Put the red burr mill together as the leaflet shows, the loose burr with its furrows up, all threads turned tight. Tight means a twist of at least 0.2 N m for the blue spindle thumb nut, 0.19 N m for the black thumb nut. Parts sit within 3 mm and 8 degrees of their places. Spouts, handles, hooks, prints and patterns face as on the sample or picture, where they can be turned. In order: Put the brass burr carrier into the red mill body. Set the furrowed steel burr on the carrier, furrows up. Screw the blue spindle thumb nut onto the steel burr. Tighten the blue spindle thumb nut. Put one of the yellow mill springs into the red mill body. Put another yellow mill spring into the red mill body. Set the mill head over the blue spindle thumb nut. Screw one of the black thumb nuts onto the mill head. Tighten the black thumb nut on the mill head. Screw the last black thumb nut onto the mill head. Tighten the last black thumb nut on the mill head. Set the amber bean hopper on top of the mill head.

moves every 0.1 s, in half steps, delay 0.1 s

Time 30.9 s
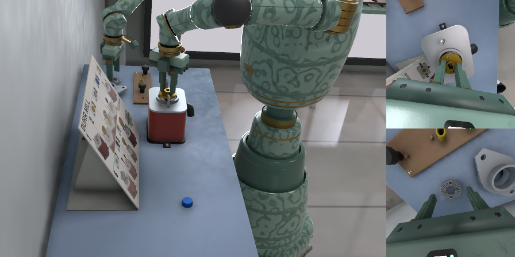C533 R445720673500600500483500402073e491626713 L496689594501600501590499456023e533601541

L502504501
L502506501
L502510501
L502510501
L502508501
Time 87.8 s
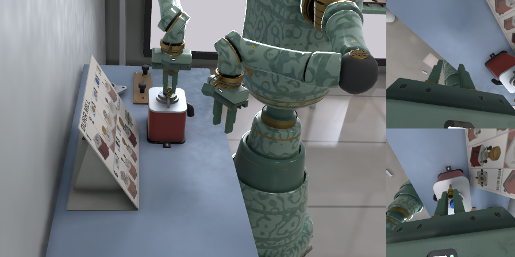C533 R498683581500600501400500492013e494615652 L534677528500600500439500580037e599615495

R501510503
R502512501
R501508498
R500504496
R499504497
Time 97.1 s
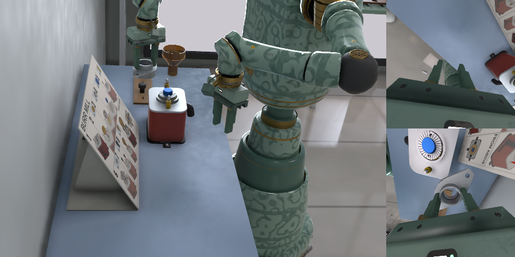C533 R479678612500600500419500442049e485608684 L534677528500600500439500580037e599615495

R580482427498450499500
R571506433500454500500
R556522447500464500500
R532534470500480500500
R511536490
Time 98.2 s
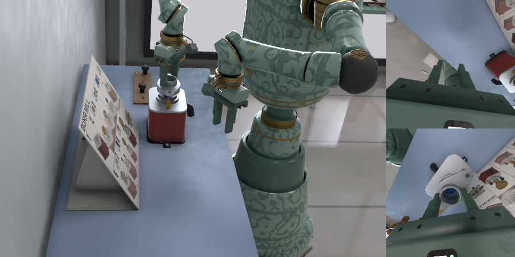C533 R497683595500600500448500415049e488609664 L534677528500600500439500580037e599615495

R501502498
R501504498
R500504500
R499504502
R498504503
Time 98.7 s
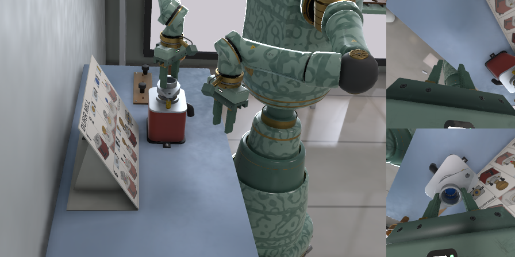C533 R497684594500600500448500415049e488609664 L534677528500600500439500580037e599615495

R498506503500498500500
R501508503
R502508501
R503506499
R505502496
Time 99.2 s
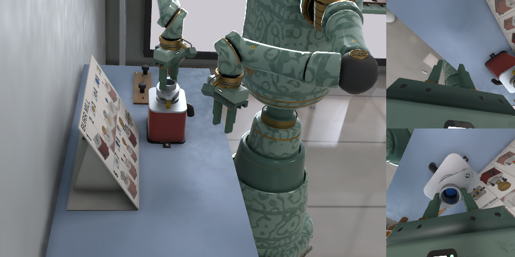C533 R497686595500600500448500414049e488611664 L534677528500600500439500580037e599615495

R502500497
R497500498
R497500501
R501500503499500502500
R502502501
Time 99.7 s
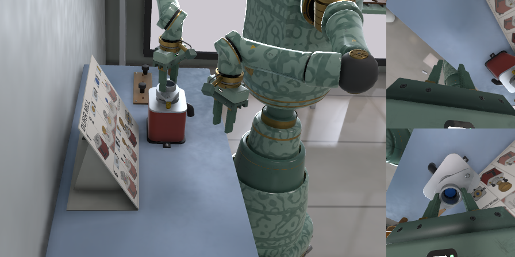C533 R497687595501600500448500414049e489611663 L534677528500600500439500580037e599615495

R502506501
R503506499
hold
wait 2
R500498500
hold
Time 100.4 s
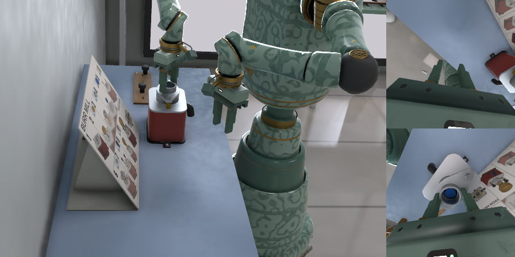C533 R497688595500600500448500414049e489612663 L534677528500600500439500580037e599615495

hold
hold
R500500500500500500510
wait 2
R502498501
hold
R502492501
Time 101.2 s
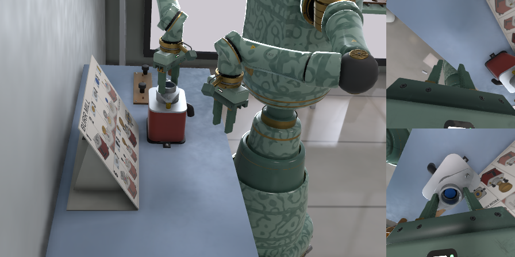C533 R497688594500600500448500414059e489612663 L534677528500600500439500580037e599615495

R502482501
R502470501
R501464503
R494464517500490500500
R486470538501478498487
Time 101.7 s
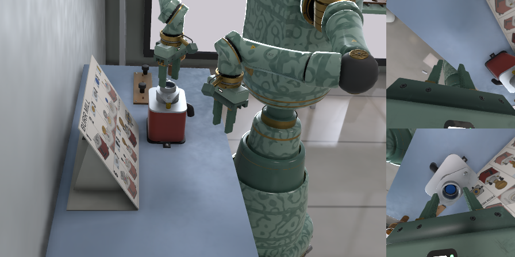C533 R497681595500600500449500414059e488608664 L534677528500600500439500580037e599615495

R474482566501464498500
R464496586500452500500
R461512594500446500500
R461528594503448499500
R464544586503452499500
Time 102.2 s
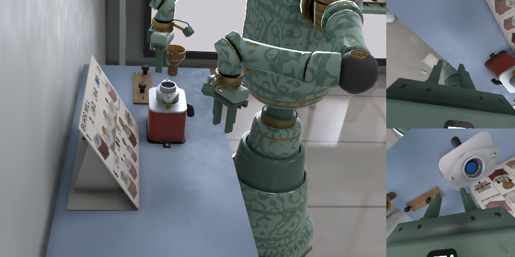C533 R488681617500600500490500401046e485603685 L534677528500600500439500580037e599615495

R465558580502454501500
R469564577500456500500
R468566574500456500500
R468568574502458501500
R469568573502458501500
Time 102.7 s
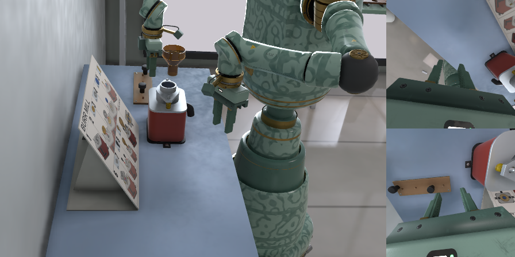C533 R481696635500600500527500404046e486607698 L534677528500600500439500580037e599615495

R471564571500460500500
R474558566500462500500
R479544550499472502500
R486530534501482503500
R492514516502490501500
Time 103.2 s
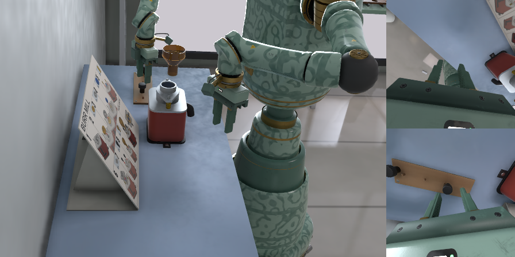C533 R474711652500600500555500417046e488614708 L534677528500600500439500580037e599615495

hold
hold
R501510498
R501522498
R501530498
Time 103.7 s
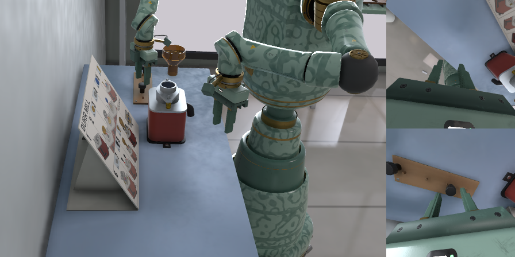C533 R474715653500600501558501418046e488616708 L534677528500600500439500580037e599615495

R501526498
R501516498
R500506500
hold
hold
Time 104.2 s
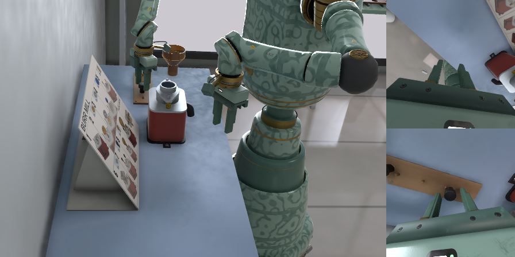C533 R474719652500600501558501418046e488618707 L534677528500600500439500580037e599615495

R500500500498500499473
hold
hold
hold
R502496501
R502478501
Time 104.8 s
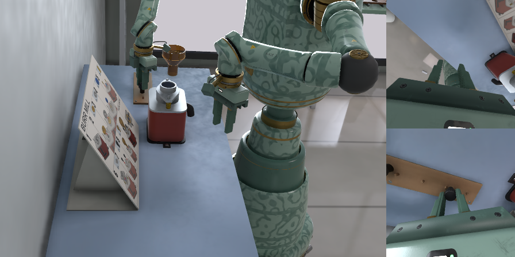C533 R474719652500600500558500418025e488619707 L534677528500600500439500580037e599615495

R503456499
R510432483
R520420463
R530420443
R539426428
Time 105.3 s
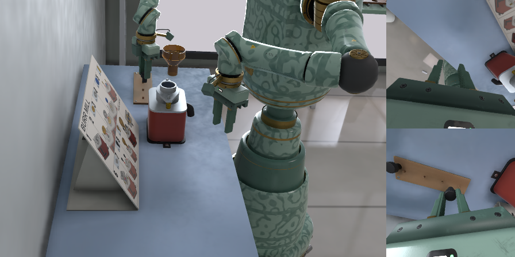C533 R476704647500600500558500418025e488611708 L534677528500600500439500580037e599615495

R544428421500500500500
R545428419
R544430421
R545430419
R544434417
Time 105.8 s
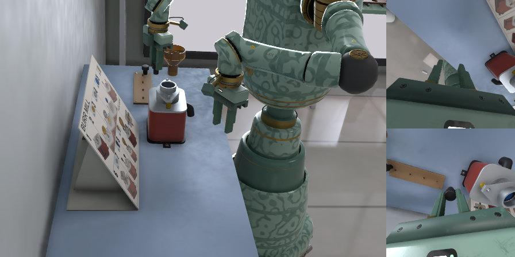C533 R487685626500600500557500418025e486601694 L534677528500600500439500580037e599615495

R543444418
R536474433
R528504451
R514518473
R505516491
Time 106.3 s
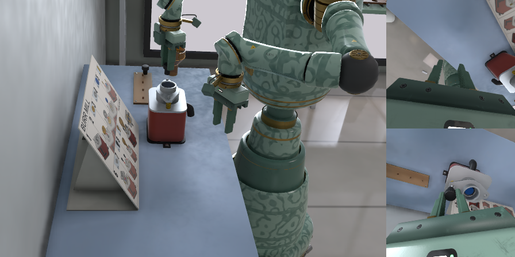C533 R496678609500600500557500418025e486597677 L534677528500600500439500580037e599615495

hold
hold
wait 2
R500502500
R502504501
R502506501
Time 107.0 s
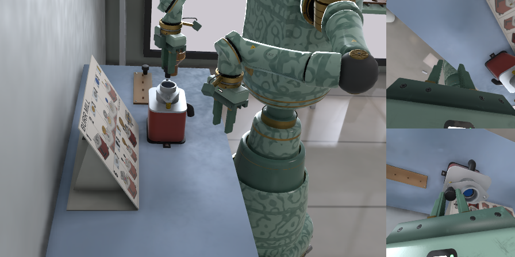C533 R496679608500600500557500418025e486598676 L534677528500600500439500580037e599615495

R502506501
R498506499
R497504498
R498502499
R502502501
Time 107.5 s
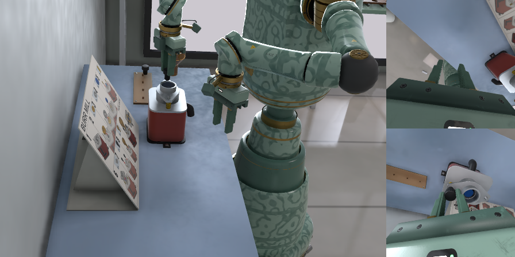C533 R495681608500600500557500418025e486599675 L534677528500600500439500580037e599615495

R502504501
R502506501
hold
hold
R500502500500550500500
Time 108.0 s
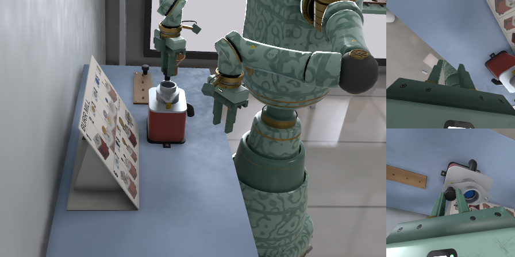C533 R496682608500600500557500418025e486600675 L534677528500600500439500580037e599615495

R500502500500600500500
R501500498500622500500
R501500498500624500500e496528510
R501498498498624499500
R501498498498626499500
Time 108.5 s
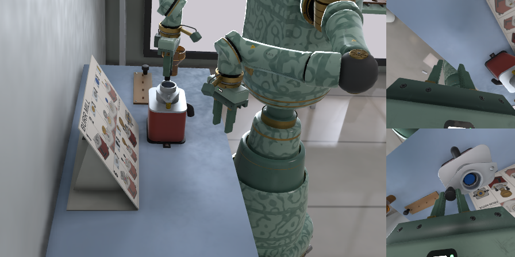C533 R496682608500600500472500404025e486604676 L534677528500600500439500580037e599615495

R501498498498626499500
R501498498498624499500
R501498498497624501500
R501498498497624501500
R499498497497624501500
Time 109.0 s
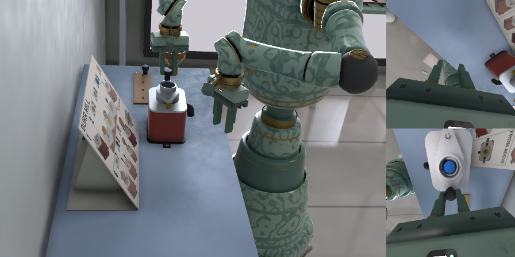C533 R496682609500600500401500484025e485611678 L534677528500600500439500580037e599615495

R499498497499624502500
R499498497499626502500e503540507
R499498497497626501500
R499498497497626501500
R499498497499624502500
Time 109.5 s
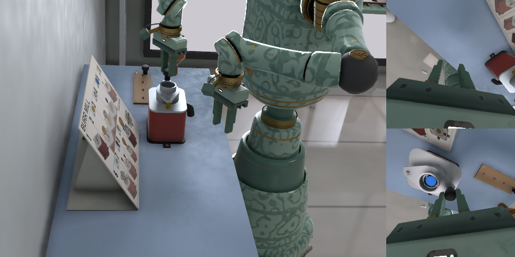C533 R496682608500600500443500582025e486620680 L534677528500600500439500580037e599615495

R498498499499624502500
R498498499497624501500
R498498499498624499500
R498498499500624500500
R498498499499624502500e504516500
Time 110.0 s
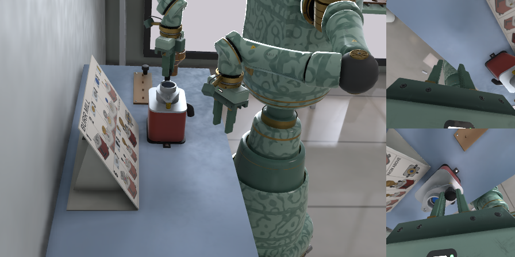C533 R496682608500600501559499581025e488630680 L534677528500600500439500580037e599615495

R498498499497624501500e502506501
R500498500497622501500
R500498500499614502510
R500498500500574500509
hold
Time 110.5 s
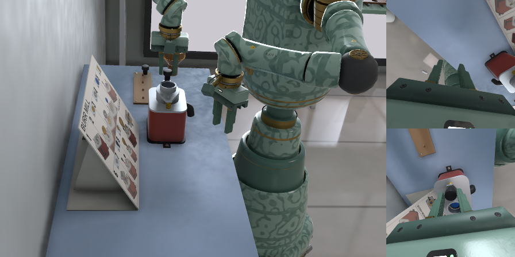C533 R496682608500600501600500499035e489634680 L534677528500600500439500580037e599615495

R500500500499504502500
R500500500499492502500
R502500501500450500500
R502498501500404500500
R500498500500382500500
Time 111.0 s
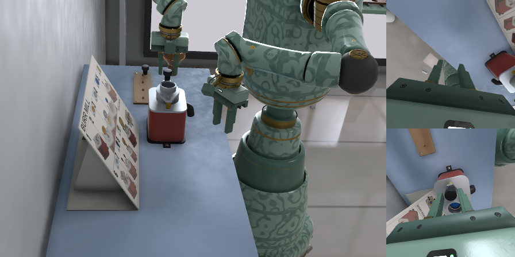C533 R496682608500600500596500528034e489632680 L534677528500600500439500580037e599615495

R500500500500378500500
R500500500500376500500
R502498501500376500500
R502498501500376500500
R502498501500376500500
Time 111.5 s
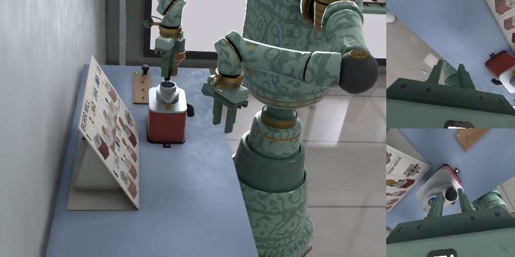C533 R496682608500600500527500596034e487624680 L534677528500600500439500580037e599615495

R500498500500378500500
R500498500500378500500
R502500501500376500500
R502500501500376500500
R500498500499378502500
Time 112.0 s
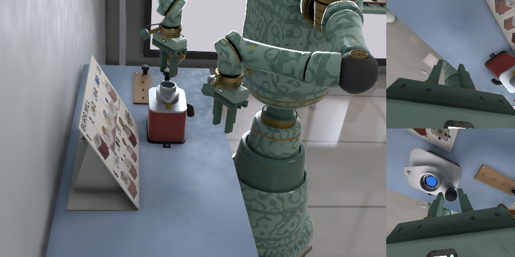C533 R496682608500600500425500566034e486614679 L534677528500600500439500580037e599615495

R500498500499378502500e499478497
R502498501500376500500
R502500501503376499500
R500498500500376500500
R500500500500376500500
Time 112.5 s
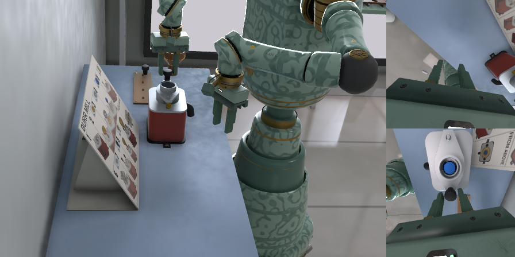C533 R496682608500600500408500461034e486607677 L534677528500600500439500580037e599615495

R499498502500378500500
R500498500500378500500
R502500501500376500500
R502500501502376501500
R502498501502376501500
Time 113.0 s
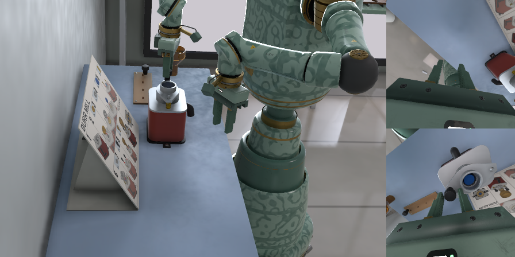C533 R496682608500600500506500400034e486600675 L534677528500600500439500580037e599615495

R500498500500376500500
R500500500500378500500
R500500500500386500500
R502498501502426501500
R502498501502470501500
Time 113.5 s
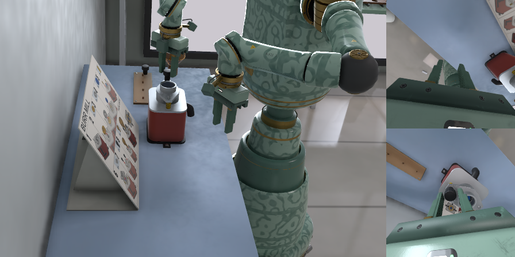C533 R496682608500600500584500446034e487596673 L534677528500600500439500580037e599615495

hold
hold
hold
hold
R500498500498550499485
R500500500498600499500
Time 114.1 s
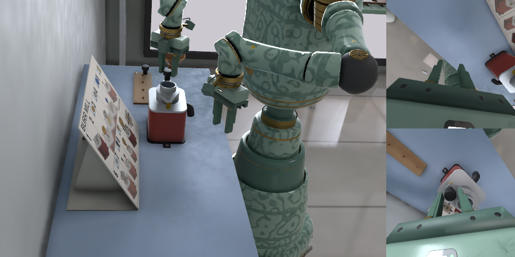C533 R496682608500600500586500449034e487595673 L534677528500600500439500580037e599615495

R502500501500622500500
R502500501498624499500e495526509
R503500499498624499500
R503500499498624499500
R503500499498624499500
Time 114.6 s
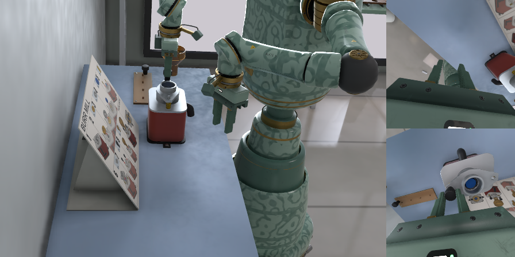C533 R496682608500600500482500402026e486601675 L534677528500600500439500580037e599615495

R501500498498624499500
R501500498497622501500
R501500498497622501500
R501500498497624501500
R501500498499624502500
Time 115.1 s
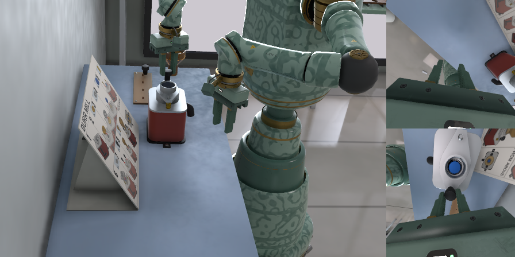C533 R496682609501600501407501463026e486605677 L534677528500600500439500580037e599615495

R501500498499624502500
R499500497499624502500e500536507
R499500497499624502500
R499500497499622502500
R499500497499622502500
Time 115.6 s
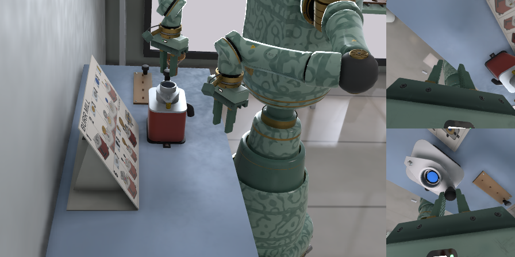C533 R496682609501600500426501568026e486613679 L534677528500600500439500580037e599615495

R499500497499624502500
R499500497499624502500
R498500499499624502500
R498500499499624502500
R498500499500624500500
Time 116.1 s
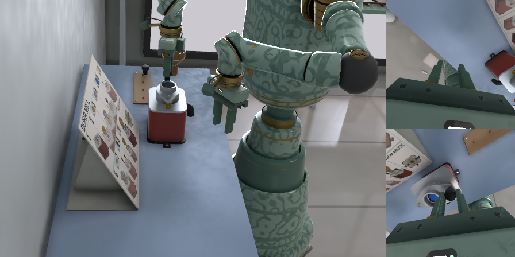C533 R496682608500600500529500596026e486622680 L534677528500600500439500580037e599615495

R498500499500622500500
R498500499500622500500
R498500499500624500500
R500500500500616500510
R500500500500574500509
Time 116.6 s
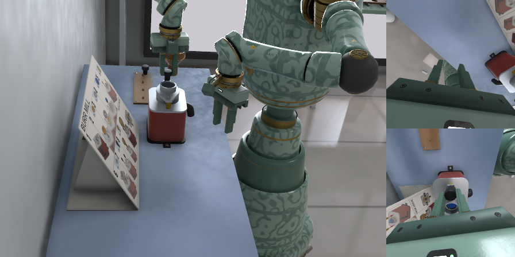C533 R496682608500600500599500516026e488631680 L534677528500600500439500580037e599615495

R500500500500528500500
hold
R502498501500492500500
R502498501500450500500e496492502
R500498500500404500500
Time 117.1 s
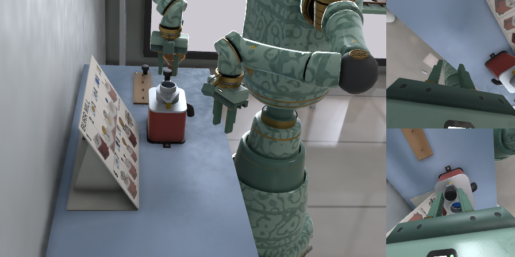C533 R496682608500600500600500499035e489633680 L534677528500600500439500580037e599615495

R500500500500380500500
R500500500500376500500
R502498501500376500500
R502498501500378500500
R502498501500378500500
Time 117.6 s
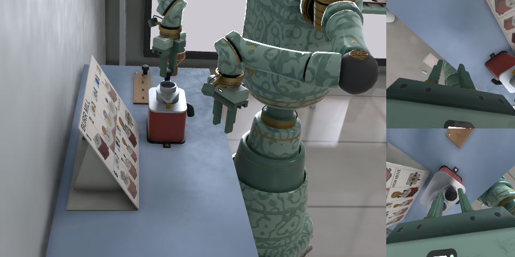C533 R496682608500600500548500588035e487625680 L534677528500600500439500580037e599615495

R500498500500376500500
R500498500500376500500
R500500500500376500500
R502500501500376500500
R502498501500378500500
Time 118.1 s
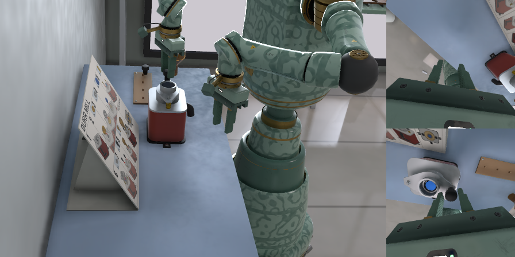C533 R496682608500600500433500574035e486614679 L534677528500600500439500580037e599615495

R500498500500378500500
R500498500500376500500
R500498500500376500500
R502498501500376500500
R502500501500378500500
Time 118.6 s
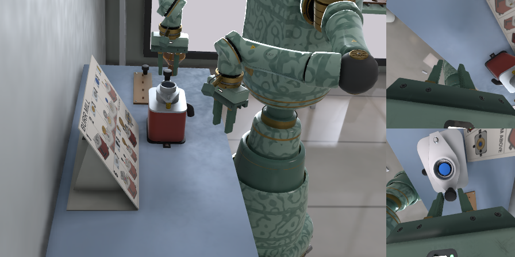C533 R496682608500600500401500483035e485608677 L534677528500600500439500580037e599615495

R499500502500378500500
R499498502500376500500
R502498501500376500500
R503500499500376500500
R502500501500378500500e504486490
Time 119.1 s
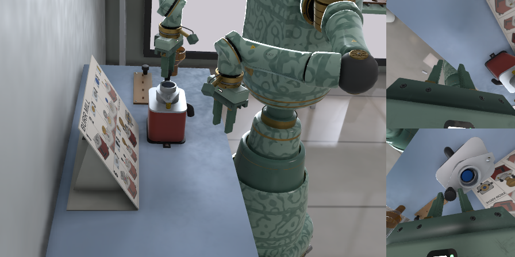C533 R496682608500600500473500404035e486601675 L534677528500600500439500580037e599615495

R500498500500378500500
R500498500502376501500
R500500500502376501500
R500500500500384500500
R502498501500426500500
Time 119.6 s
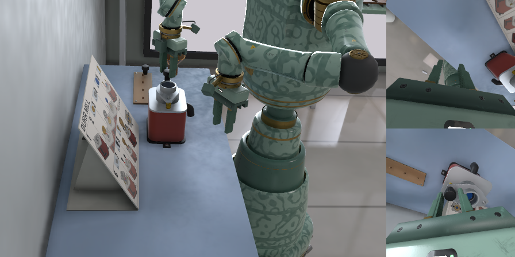C533 R496682608500600500574500433035e487597673 L534677528500600500439500580037e599615495

R501498503500472500500
hold
hold
R500500500500550500484
R500500500500600500500
